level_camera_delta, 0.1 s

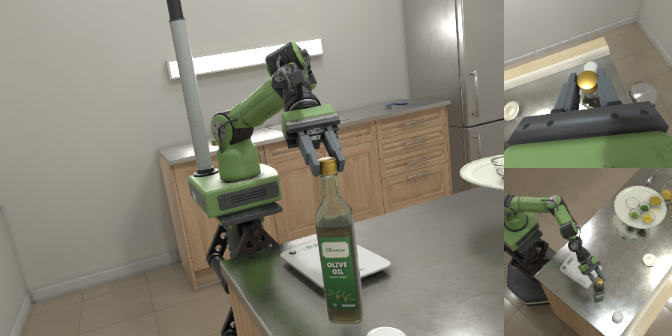R 99 175 726, 12 58 -81, -99 0 -14, 32. Camera 460, -4 22 98, 99 16 0

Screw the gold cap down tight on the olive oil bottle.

R502514500504517500469
